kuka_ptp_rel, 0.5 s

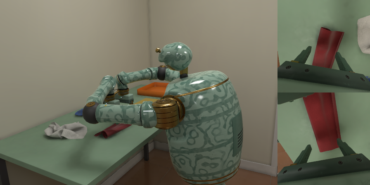R joints 115 23 -94 93 134 -109 15, 532 -78 74, 0 -1 -100, 100 0 0, 85. L joints 100 18 -75 90 134 -131 29, 532 58 73, -1 1 -100, 100 0 -1, 80. Torso joints 204. Base. Camera -292 1060 548, 52 -82 -24, -85 -52 -5

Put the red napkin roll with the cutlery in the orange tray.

R: PTP_REL {A1 -5.39, A2 -0.13, A3 -0.84, A4 0.88, A5 -7.02, A6 3.85, A7 -0.72}
L: PTP_REL {A1 -7.10, A2 -0.28, A3 1.32, A4 0.81, A5 -7.74, A6 1.53, A7 -1.65}
